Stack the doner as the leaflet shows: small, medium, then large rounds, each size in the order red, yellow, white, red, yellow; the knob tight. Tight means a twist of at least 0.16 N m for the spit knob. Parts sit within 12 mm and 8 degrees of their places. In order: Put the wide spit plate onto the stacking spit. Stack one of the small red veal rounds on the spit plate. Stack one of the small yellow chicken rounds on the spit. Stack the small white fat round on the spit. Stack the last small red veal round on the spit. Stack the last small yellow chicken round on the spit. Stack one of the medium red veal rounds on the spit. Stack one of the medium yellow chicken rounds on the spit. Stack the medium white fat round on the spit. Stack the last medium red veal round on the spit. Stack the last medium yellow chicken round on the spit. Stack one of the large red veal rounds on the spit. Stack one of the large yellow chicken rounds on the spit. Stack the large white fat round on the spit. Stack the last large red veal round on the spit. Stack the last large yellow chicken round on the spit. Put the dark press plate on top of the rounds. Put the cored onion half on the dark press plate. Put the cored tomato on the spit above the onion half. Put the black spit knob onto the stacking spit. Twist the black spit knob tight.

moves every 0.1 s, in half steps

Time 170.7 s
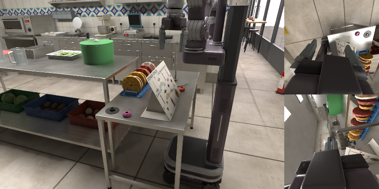C525 R587565663400504499504600500003e637496653 L532544458495600492425501566094e566449512

R498560499
R498588499
R498610499500500500500
R497622501499500497500
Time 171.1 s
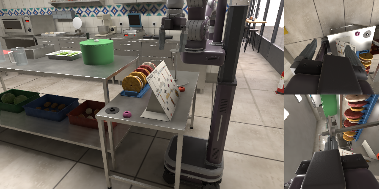C525 R587587663400504498504600500003e641514659 L532544458495600492425501566094e566449512

R497626501
R497626498502502497500
R497626498
R498628499500502496500
